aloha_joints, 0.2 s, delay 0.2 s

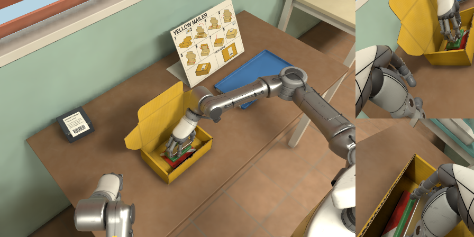R joints 78 43 -70 99 100 -55 -22, 634 -1 849, 0 0 -100, 3 100 0, 85, tips 10 -1 134, 24 88 140, 8 112 135, -10 110 131. L joints 39 77 -18 116 96 -65 -4, 607 334 972, 9 -10 -99, -66 73 -14, 10, tips 17 -32 122, 18 -70 124, 7 -47 80, -11 -43 71. Torso joints 588. Base. Camera 187 486 1901, 43 -43 -79, -71 -70 0
[0.689, 1.351, -0.315, 2.028, 1.670, -1.140, -0.068, 0.10, 0.017, -0.032, 0.122, 0.018, -0.070, 0.124, 0.007, -0.047, 0.080, -0.011, -0.043, 0.071, 1.361, 0.757, -1.220, 1.726, 1.749, -0.959, -0.387, 0.82, 0.010, -0.001, 0.134, 0.024, 0.088, 0.140, 0.008, 0.112, 0.135, -0.010, 0.110, 0.131, 0.588, 0.000, 0.000, 0.000]

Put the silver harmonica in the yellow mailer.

[0.688, 1.352, -0.315, 2.028, 1.670, -1.139, -0.068, 0.10, 0.017, -0.032, 0.122, 0.018, -0.070, 0.124, 0.007, -0.047, 0.080, -0.011, -0.043, 0.071, 1.335, 0.747, -1.232, 1.723, 1.722, -0.939, -0.393, 0.67, 0.002, 0.023, 0.134, 0.024, 0.093, 0.139, 0.007, 0.095, 0.136, -0.010, 0.103, 0.132, 0.588, 0.000, 0.000, 0.000]
